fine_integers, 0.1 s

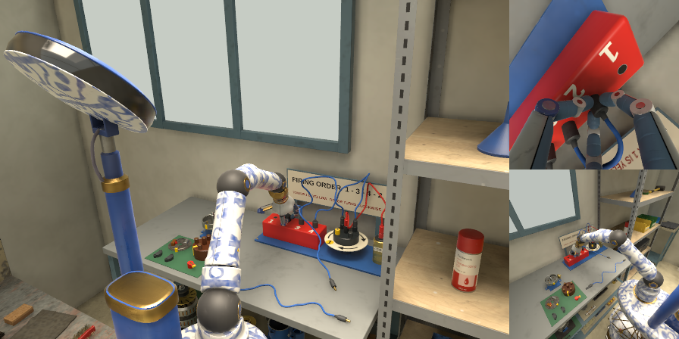R 721 163 94, 52 12 -85, 82 21 53, 14, tips 0 -9 142, 14 9 145, -17 9 146. Base. Camera -582 -554 879, 78 52 -36, 53 -84 -5
72104,16279,9369,16725,21442,6057,1391,0,-945,14243,1395,897,14506,-1660,886,14568,0,0,0

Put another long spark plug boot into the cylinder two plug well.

72081,16284,8733,16833,21601,5855,1545,0,812,13098,-1685,-968,12140,1643,-942,12220,4,-1,-1
